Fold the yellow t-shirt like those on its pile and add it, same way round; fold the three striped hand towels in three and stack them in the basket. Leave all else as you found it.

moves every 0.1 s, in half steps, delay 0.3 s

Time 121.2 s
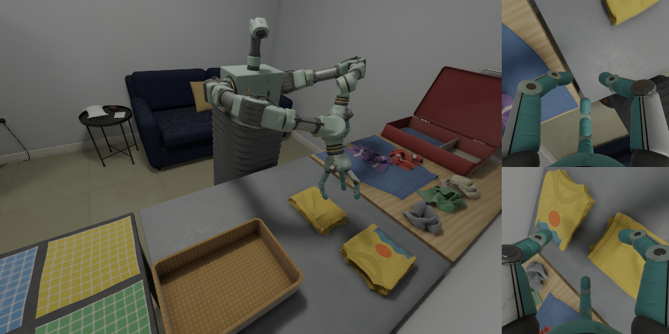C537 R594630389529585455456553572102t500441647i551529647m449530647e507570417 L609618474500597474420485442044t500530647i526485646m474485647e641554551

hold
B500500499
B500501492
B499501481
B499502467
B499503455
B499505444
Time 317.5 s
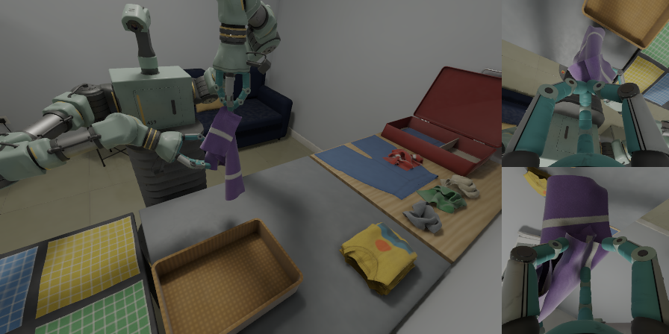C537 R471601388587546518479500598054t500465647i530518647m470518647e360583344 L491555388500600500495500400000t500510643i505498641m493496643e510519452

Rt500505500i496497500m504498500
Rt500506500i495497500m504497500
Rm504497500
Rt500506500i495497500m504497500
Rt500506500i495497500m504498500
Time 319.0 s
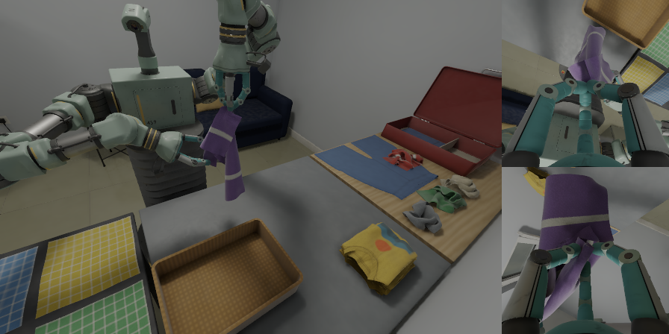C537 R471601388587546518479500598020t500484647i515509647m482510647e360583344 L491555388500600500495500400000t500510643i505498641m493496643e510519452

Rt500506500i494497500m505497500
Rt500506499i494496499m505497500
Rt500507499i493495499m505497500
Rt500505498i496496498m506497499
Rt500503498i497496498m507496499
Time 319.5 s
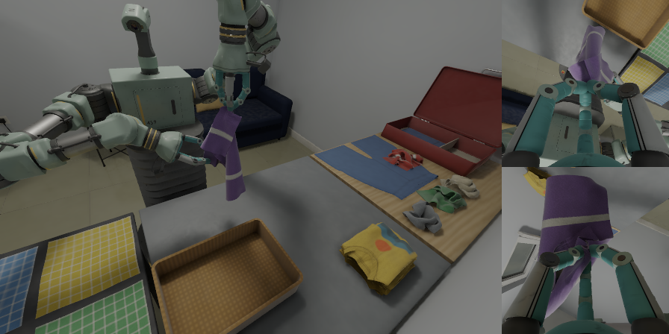C537 R471601388587546518479500598006t500492648i509507648m488507647e360583344 L491555388500600500495500400000t500510643i505498641m493496643e510519452

hold
Rt500511495i487491493m511494494
Rt500523487i473483480m524486481
Rt500533478i463478466m535480467
Rt500534475i461476461m537478463
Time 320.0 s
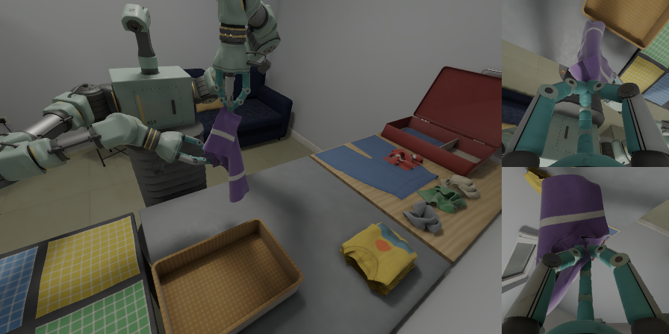C537 R471601388587546518479500598004t500492648i509506649m491506649e360583344 L491555388500600500495500400000t500510643i505498641m493496642e510519452

R500500503
hold
hold
hold
R502498504
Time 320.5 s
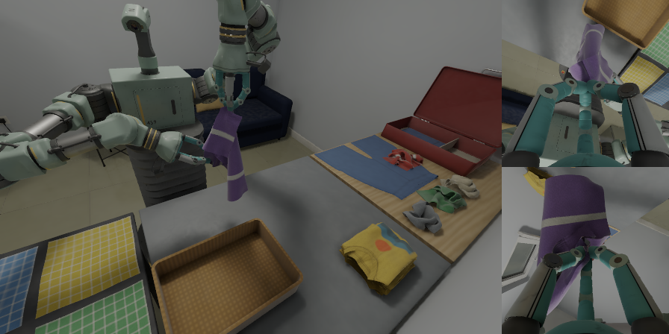C537 R471601388587546518479500598002t500494648i507507649m492507648e360583344 L491555388500600500495500400000t500510643i505498641m493496642e510519452

hold
hold
R500500503
R500500503
hold
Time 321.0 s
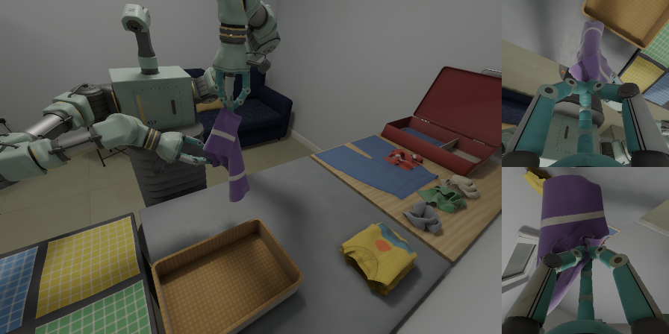C537 R472601388587546518479500598002t500494648i507507649m492507648e360583344 L491555388500600500495500400000t500510643i505498641m493496642e510519452

hold
R500498503
R502498504
hold
hold
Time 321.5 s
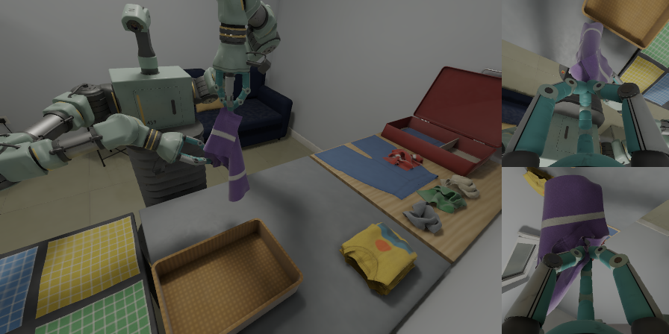C537 R472601388587546518479500598002t500494648i507507649m492507648e360584344 L491555388500600500495500400000t500510643i505498641m494496642e510519452

R500498503
hold
R500498503
hold
hold
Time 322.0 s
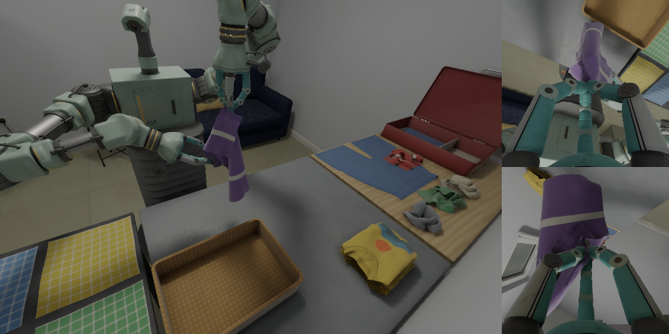C537 R472601388587546518479500598002t500494648i507507649m492507648e361584344 L491555388500600500495500400000t500510643i505498641m494496642e510519452

hold
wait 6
R490492494498498506500e492470501 L497504503500496500500
R481488483495496512500 L496508502500492500500
R471480472494494516500 L494514500500488500500
R468478469494492519500 L494516500500486500500
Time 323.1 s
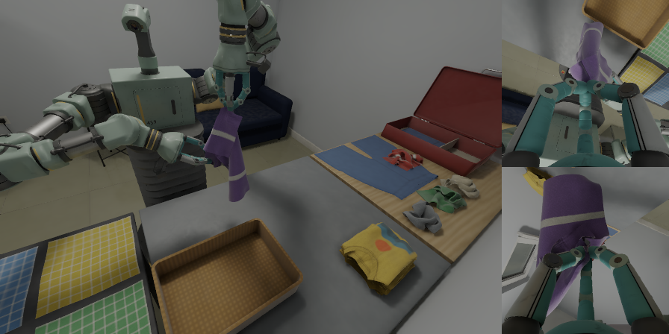C537 R472601388587546518479500598002t500494648i507507649m492507648e361584344 L491555388500600500495500400000t500510643i505498641m494496642e510519452

R466478470496492520500 L493518499500486500500
R466478470496492520500 L494518500500484500500
R467478471494492519500 L494516500499484501500
R467478471494492519500 L494516500499484501500
R467476471493492520500 L496516499500486500500
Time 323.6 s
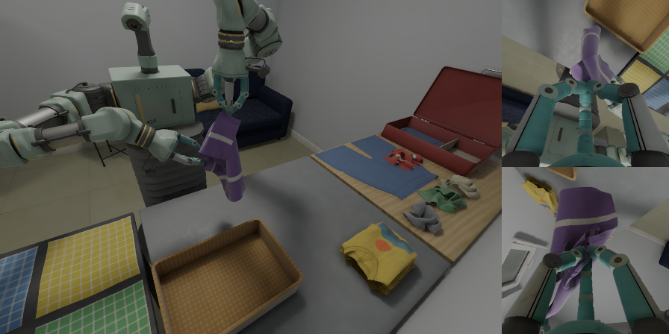C537 R467599383580556520475501597002t500494648i507507649m492507648e356574344 L490558387500600500502500400000t500510643i505498641m493496642e512521451

R467476471493492520500 L496516499500486500500
R467478471494492522500 L496516499500486500500
R467478471494492519500 L494518500500486500500
R467478471494492519500 L494518500500486500500
R467478471494490519500 L494518500500486500500
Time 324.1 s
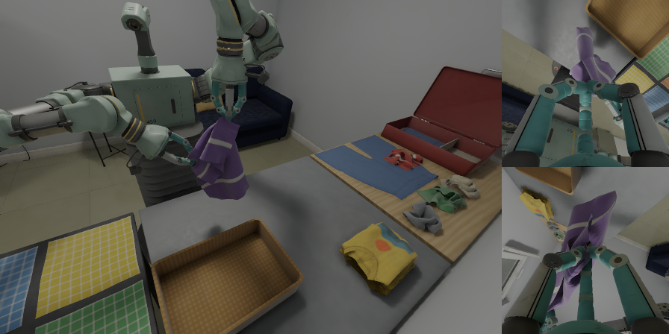C537 R461595377572567521470501595002t500494648i507507649m492507648e352566345 L489561387500600500512500401000t500510643i505498641m493496642e513523450

R467476471494490519500 L494516500500484500500
R469476472496492520500 L494516500500484500500
R474472475493492520500 L494516500500484500500
R480470480490492523500 L494514500500484500500
R486466485487490523500 L494512500500484500500
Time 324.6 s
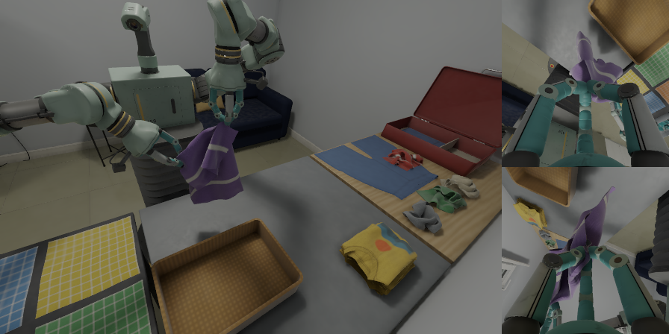C537 R454592371561576523465501594002t500494648i507507649m492507648e350561347 L488565386500600500522500402000t500510643i505498641m493496642e515525449

R491464486487490523500 L494510500499484499500
R491464486487490523500 L494510500499484499500
R491464486489492525500 L494512500500484500500
R489464488489492525500 L494512500500484500500
R489464488487492523500 L494512500499484501500
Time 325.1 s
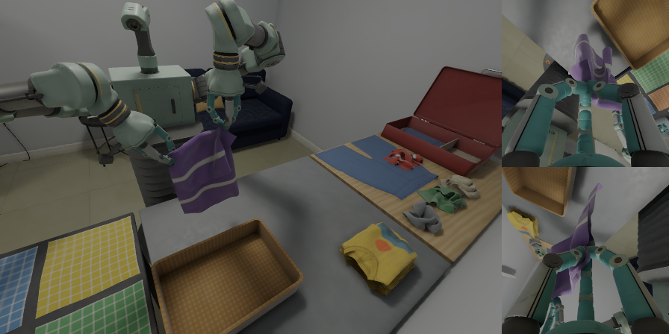C537 R450587366548585521459501591002t500494648i507507649m492507648e353552348 L487568386500600500532500405000t500510643i505498641m493496642e516527447

R489464488487490523500 L494510500499484501500
R491464486487490523500 L494510500499484501500
R491464486487490523500 L494510500500484500500
R491464486487492523500 L493512499500484500500
R489464488487492523500 L494512498500484500500
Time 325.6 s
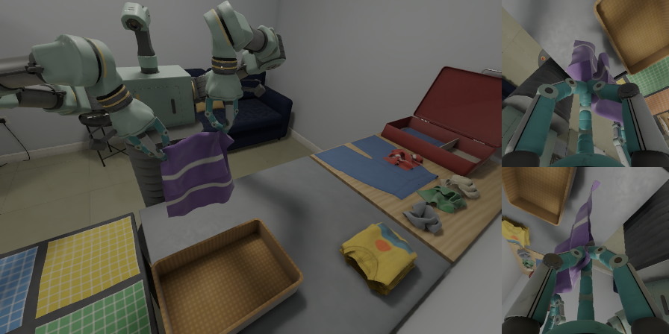C537 R448581363533593516454501589002t500494648i507507649m492507648e359542352 L486571385500600500542500409000t500510643i505498641m493496642e516529446

R489466488487492523500 L493510499500486500500
L496506499500490500500
R496484496494496510500
hold
hold
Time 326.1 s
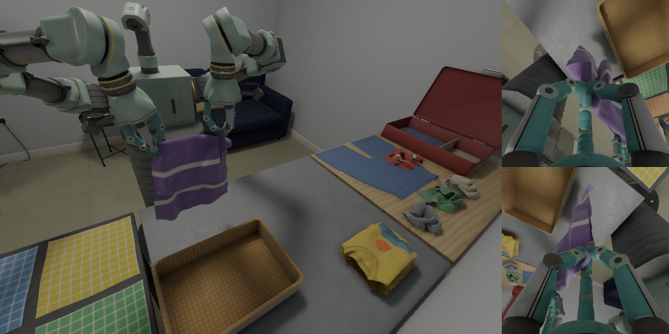C537 R446575360518598510448500586002t500494648i507507649m492507648e366532357 L485573384500600500551500414000t500510643i505498641m493496643e517531445

hold
hold
hold
L499498504
hold
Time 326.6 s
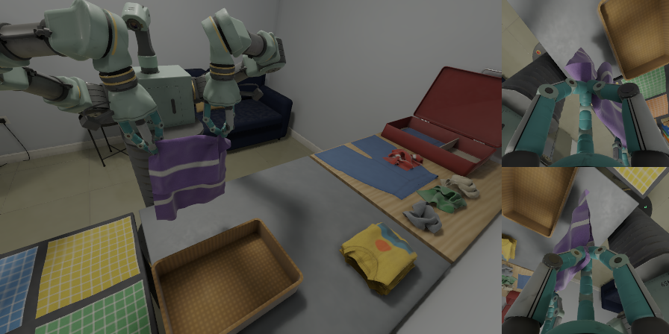C537 R445574359515599509447500585001t500494648i507507649m492507648e368530359 L485574384500600500552500415000t500510643i504498641m493497643e517532445

hold
hold
hold
hold
hold
R490512518 L490510518
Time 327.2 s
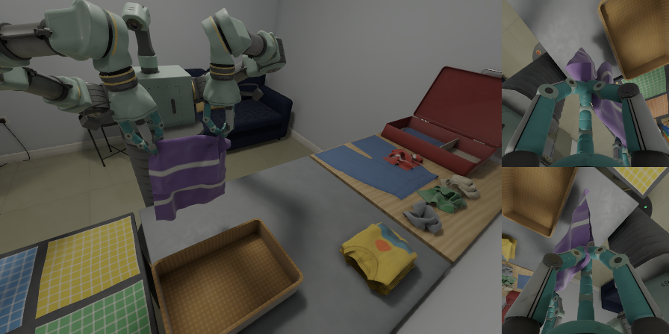C537 R445574359515599508447501585001t500494648i507507649m492507648e368530359 L485574384500600500552500415000t500510643i504498641m493497643e517532445

R481526531 L481524531
R472538544 L472538544
R469542550 L469542550
R468542552 L469544550
R468542552 L469544550
R469542550503500500500e478520489 L469544550500498500500
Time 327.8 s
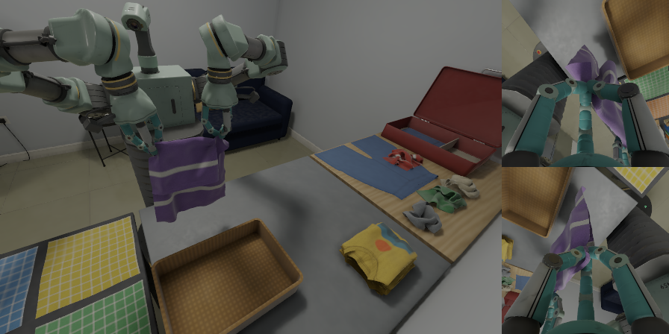C537 R443578363515599508447501585001t500494648i507507649m492507648e365531357 L483577388500600500552500415000t500510643i504498641m493497643e519533446

R469544550 L471544551
R469544550 L468544552
R468544552 L469544553e518542495
R468544552 L469544550e515538495
R468544552 L469542550e514538493
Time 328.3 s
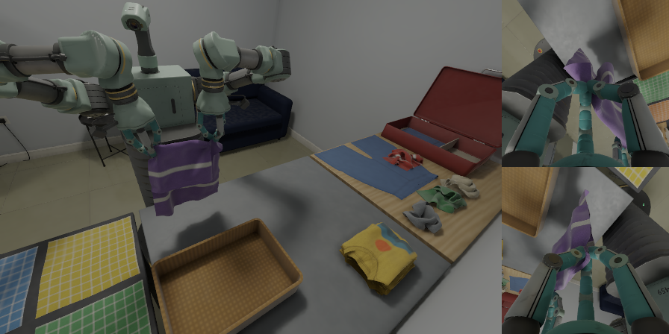C537 R437586372515598509448500585001t500494648i507507649m492507648e360535355 L477586397500600499553499415000t500510643i504498641m493497643e524539447

R469544550 L469542550e511534494
R469542550 L469544550e509534492
R469544550 L469544550e508534491
R472544547 L473544546e506534490
R486544522 L489544522e506536490
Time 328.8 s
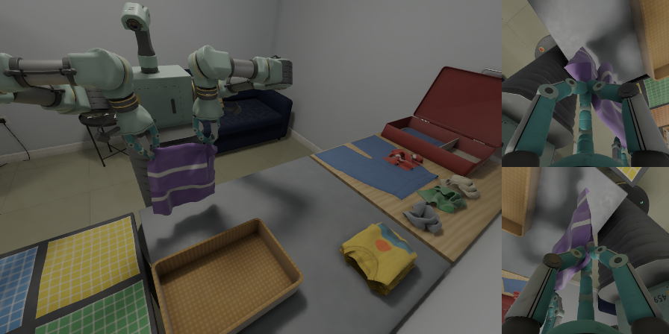C537 R431595382515598509448500585001t500494648i507507649m492507648e357539353 L471595406500600500553500415000t500510643i504498641m493497643e527546447

R505544494 L505544494
R521544468 L519544469
R528544456 L528544456
R532542451 L532542451
R531538450 L532538451
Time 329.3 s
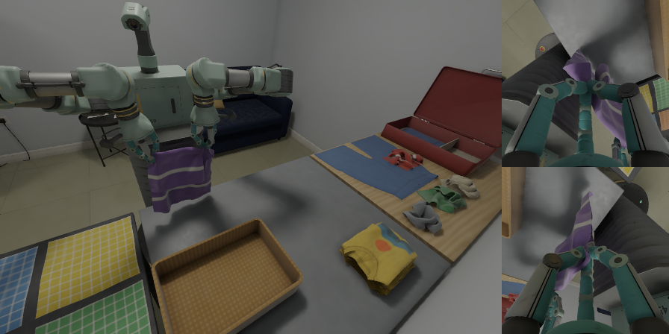C537 R428604386515598509448500585001t500494648i507507649m492507648e356543351 L468604411500600500553500415000t500510643i504498641m493497643e529552445

R531536450 L532536451
R531534450 L532534451
R531534450 L531534450
R534534450 L532534448
R531536450 L532534448
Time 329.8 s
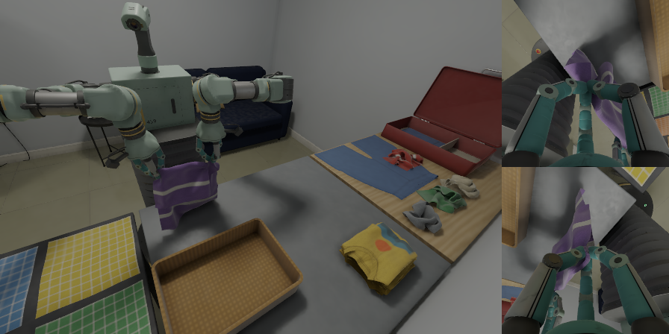C537 R434612377515598510448499585001t500494648i507507649m492507648e359549349 L474612402500600500553500415000t500510643i504498641m493497643e530558444

R531536450 L532536448
R531534450 L532536451
R531534450 L532536451
R534534450 L531534450
R532534451 L531534450
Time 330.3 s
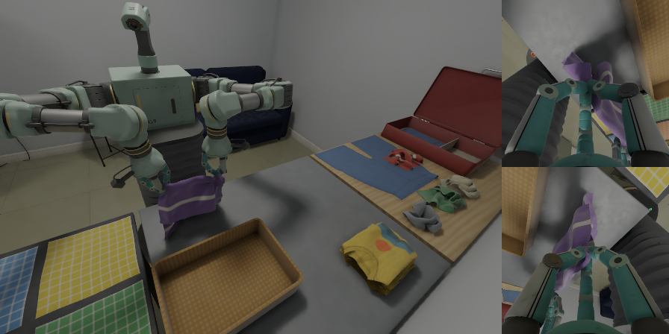C537 R441619367515598510448499585001t500494648i507507649m492507648e363553347 L481619391500600500553500415000t500510643i504498641m493497643e529561442

R527538457 L527536457
R522540466 L523540465
R517542472 L518542473t500478486
R517542475 L516544476
R516542476 L516542476
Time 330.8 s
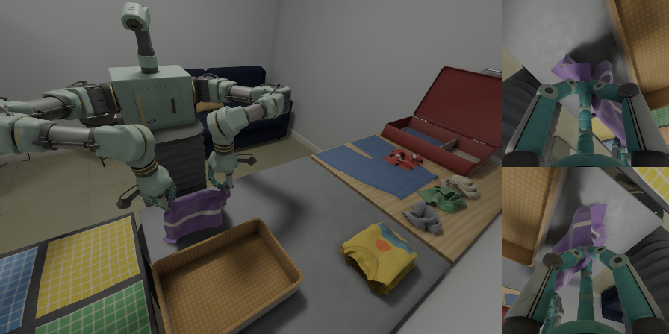C537 R447626357515598510447499585001t500494648i507507649m492507648e368558346 L487626382500600500553500415000t500510643i504498641m493497643e528565439

R514544478 L514544478m527515476
R512550481 L513550479t500478485i476514479m527516476
R509558484 L510558485
R508564488 L506564490
R506566490 L505566491
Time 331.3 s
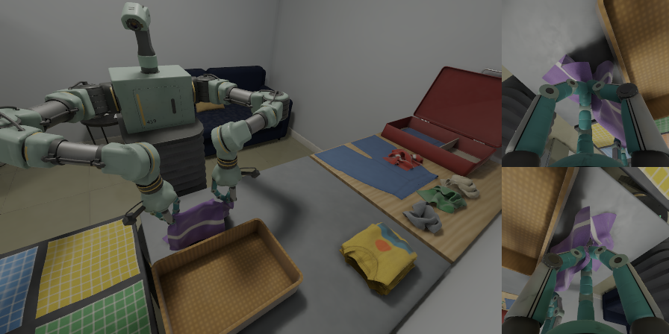C537 R450635352515598510447499585001t500494648i507507649m492507648e371564346 L490634377500600500553500415000t500509643i503500640m494496643e527571437

R507566493 L505566491t500478485
R505566491 L505566491
R505568491 L505566491
R505564491 L507564493
R502546494 L504548496
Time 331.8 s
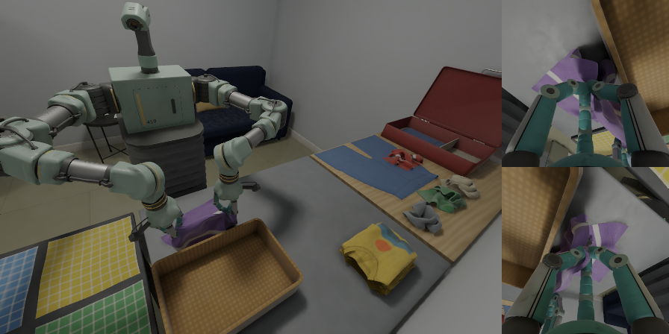C537 R452647349515598510447499585001t500494648i507507649m492507648e374571345 L491647374500600500553500415000t500509643i503500640m494496643e526578435

R501526499
hold
L499500501
hold
hold
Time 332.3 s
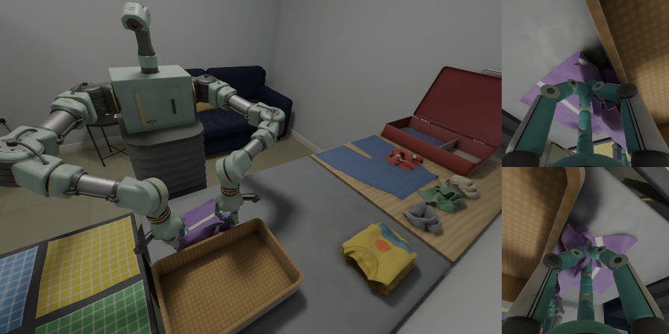C537 R452657348515598510448499585001t500494648i507507649m492507648e376578345 L492657373500600500553500415000t500509643i503500640m494496643e525585434

hold
hold
R500496500 L501496501
hold
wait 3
R496498504t500529479i466477467m533479469 L497496503t500481488i480510484m524514480
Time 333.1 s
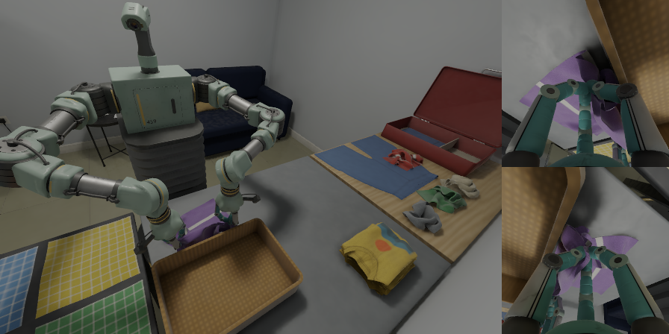C537 R453657348515598510448500585001t500494648i507507649m492507648e376579345 L492657372500600500553500415000t500509643i503500640m494496643e525585434

R495496506t500510490i483487484m516489485 L496496504t500494496i495502496m510506492
R495496509t500488498i507501496m494501497 L496496507t500511502i513491505m491495502
R495494509t500481499i516506498m486506499 L495496509t500517503i519488506m484491504
R495494509t500479501i518508500m484509501e504494501 L495496509t500517503i518488506m483491504e499504499
R495494509t500487501m487508502 L495494509t500510502m488494503
R495496509t500496501i506503501m495503501 L495494509t500503501m495498501
R495496509t500501500i501501500 L495494509
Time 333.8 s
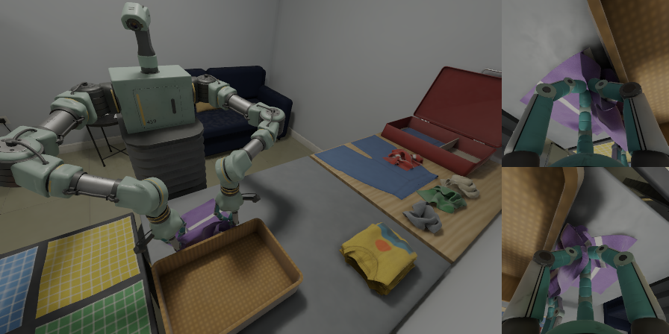C537 R452657348515598509447500585010t500485645i510507645m489506645e376579345 L492657373500600500553500415012t500517645i511494643m489493644e525585434

R495496509i499500500 L495496509
R495496509 L495496509
R495496509 L495496509
R494492510 L495492512
R490474515 L491474516
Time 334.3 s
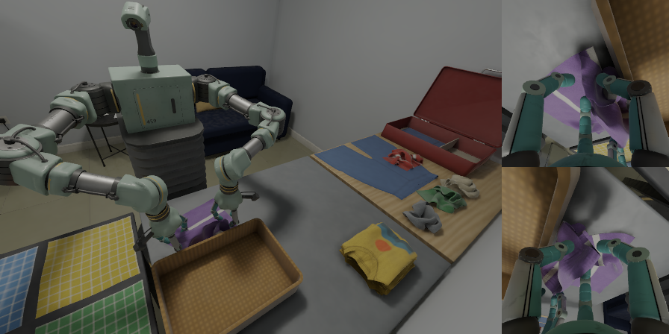C537 R451657349515598510447500585037t500474647i523513646m477513647e375577345 L491656374500600500553500415036t500526647i522487646m477487647e526585435

R487452521 L489452522
R483434525 L485434526
R483430528 L483430528
R486446522 L486446522
hold
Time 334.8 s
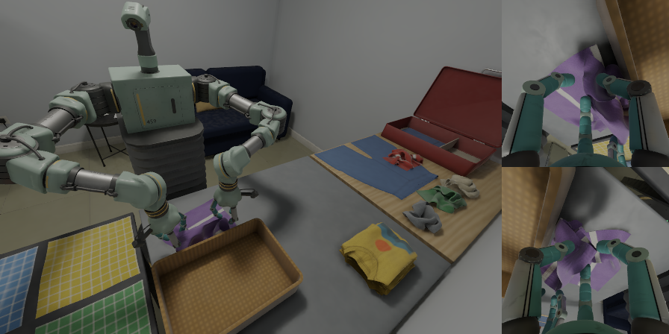C537 R450654351515598509448500585037t500474647i523513646m477513647e374576345 L490654376500600500553500415036t500526647i522487646m477487647e527584436

R496484507
R499494504
hold
hold
hold
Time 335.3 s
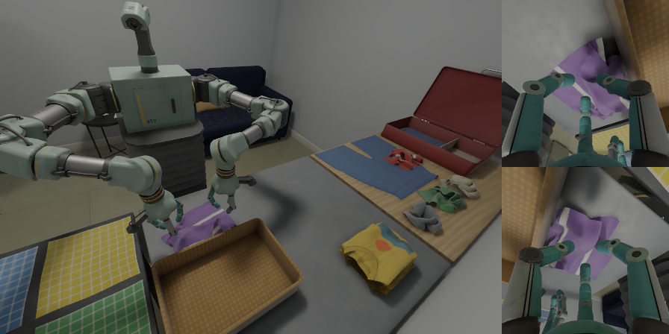C537 R448645355515598509448500585037t500474647i523513646m477513647e371570345 L488645380500600499553500415036t500526647i522487646m477487647e528578438

hold
R495502506497494503500 L485500516500498500500
R491506510496490504500 L472504531501494499500
R485510516493484507500 L460508545501492499500
R484510518493484507500 L456510552500492500500
R483510519492484509500 L455510554500492500500
